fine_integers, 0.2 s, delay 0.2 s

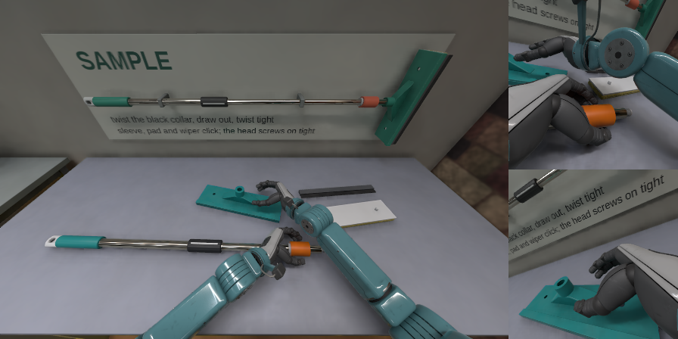R 567 -13 61, 22 88 -41, 97 -24 0, 57, tips 15 11 124, 22 83 126, 4 83 125. L 390 -131 24, -2 -83 -56, -100 2 0, 51, tips 15 -14 125, 22 -80 126, 4 -80 126. Base. Head 0 41. Camera 167 0 532, 75 0 -66, 0 -100 0
56740,-1282,6106,-17302,-13461,-11165,5745,1539,1052,12444,2157,8291,12564,421,8303,12549,38990,-13145,2371,16115,-16506,8564,5099,1500,-1391,12467,2154,-7993,12565,374,-7986,12554,0,0,0,12,7202

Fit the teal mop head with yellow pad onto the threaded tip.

56734,-1290,6118,-17300,-13463,-11168,5782,1555,1028,12443,2149,8232,12565,423,8318,12552,39018,-13473,2090,16027,-16562,8518,3596,1505,-2087,12469,2153,-7074,12566,375,-7127,12551,0,-1,0,18,7201
